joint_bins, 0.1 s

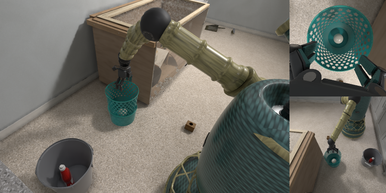R joints 119 -15 -27 89 -131 43 -43, 835 -297 370, 4 0 -100, 7 -100 0, 112. Torso joints 164. Camera 225 480 1161, 36 -65 -67, -84 -54 7

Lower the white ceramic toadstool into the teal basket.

139 132 137 140 123 116 127 255 129
